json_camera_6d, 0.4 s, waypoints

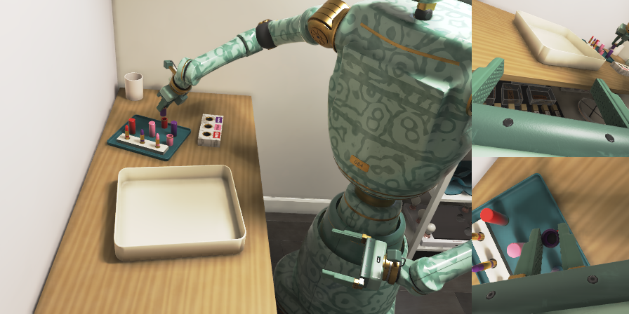R -255 -179 1564, -53 44 72, 58 -44 69, 21. L 232 233 1079, -94 -21 26, 33 -68 65, 110. Camera 904, 9 -80 -59
{"right": {"position": [-0.255, -0.179, 1.564], "rotation": [-0.624, -0.781, 0.024, 0.577, -0.440, 0.689], "gripper": 0.021}, "left": {"position": [0.232, 0.233, 1.079], "rotation": [-0.042, -0.700, -0.713, 0.332, -0.683, 0.651], "gripper": 0.110}}

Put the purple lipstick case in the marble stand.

{"right": {"position": [-0.103, -0.185, 1.595], "rotation": [-0.652, -0.758, -0.004, 0.533, -0.463, 0.708], "gripper": 0.018}, "left": {"position": [0.232, 0.233, 1.079], "rotation": [-0.043, -0.700, -0.713, 0.331, -0.683, 0.651], "gripper": 0.110}}
